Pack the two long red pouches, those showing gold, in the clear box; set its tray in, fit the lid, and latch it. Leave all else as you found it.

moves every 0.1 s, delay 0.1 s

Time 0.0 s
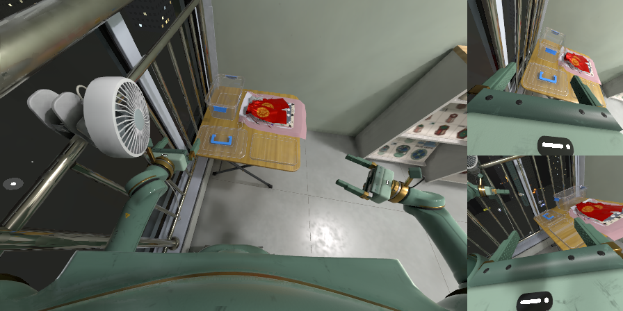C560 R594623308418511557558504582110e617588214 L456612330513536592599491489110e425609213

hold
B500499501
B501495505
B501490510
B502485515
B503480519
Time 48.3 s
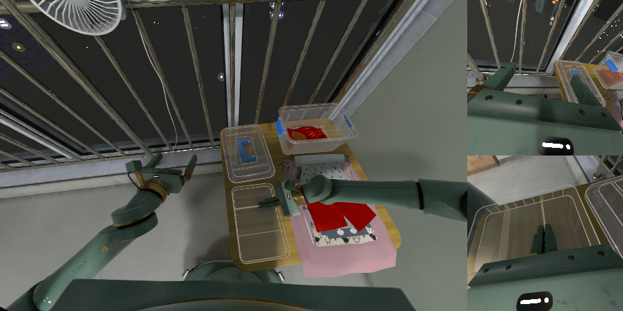C560 R524649281417554488485500599002e618569265 L456610313513536592599491489110e399598209

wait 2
R500491499
R500482500
R503472503500502500500
R507464507500505501500
R515459514500510502500
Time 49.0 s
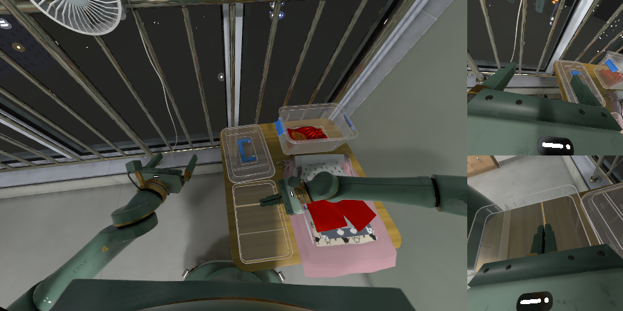C560 R525640282417555490488500599002e621564265 L456610313513536592599491489110e399598209

R522457522500514503500
R525457525500517503500
R526458527501518503500e520474473
R527463527501518503500e516477474
R528469529500519503500
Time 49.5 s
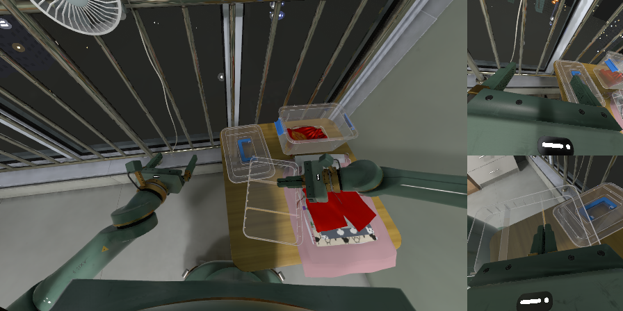C560 R537618294415551514516499599002e632550254 L456610313513536592599491489110e399598209

R529475531500519502500
R528481531500518501500
R528487531500519501500
R529491532500519500500
R530496532500519500500
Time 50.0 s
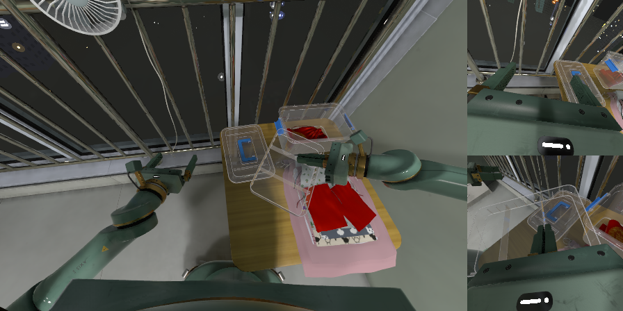C560 R553608311424549542549500587002e637543244 L456610313513536592599491489110e399598209

R529499532499519500500
R529501532499519499500
R529502532499519499500
R529503532499519499500
R529503531499519499500
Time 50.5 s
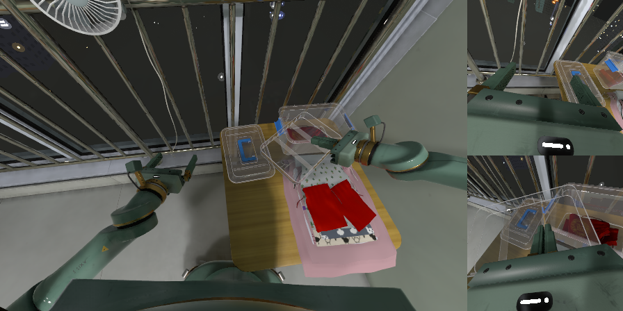C560 R568608329444551565576501565002e637540245 L456610313513536592599491489110e399598209

R529503530500519499500
R530503530500519499500
R530503530499519499500
R530503530499518499500
R530503530499518499500
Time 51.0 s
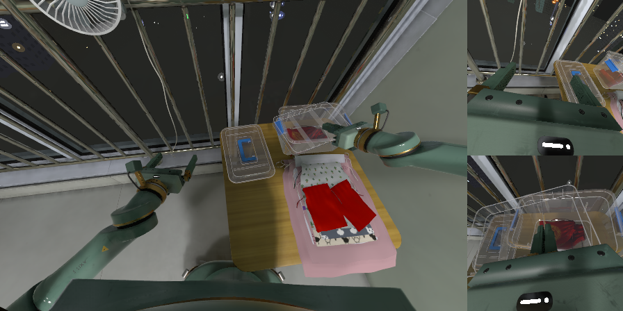C560 R584609346469553579594501535002e635539252 L456610313513536592599491489110e399598209

R528502528499517499500
R521501521499513499500
R514501514499509499500
R507500507500505499500
hold
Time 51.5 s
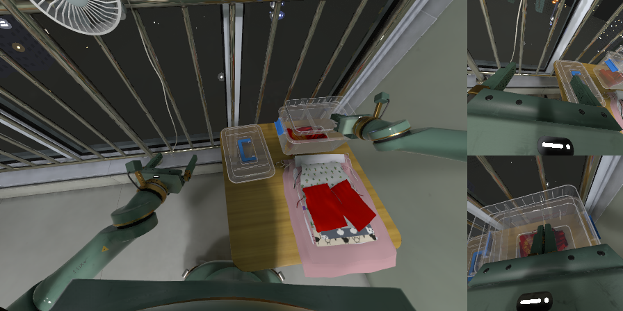C560 R595611358490554583599500512002e631538261 L456610313513536592599491489110e399598209

hold
hold
hold
R501505500
R502510500
R502512499500500501500
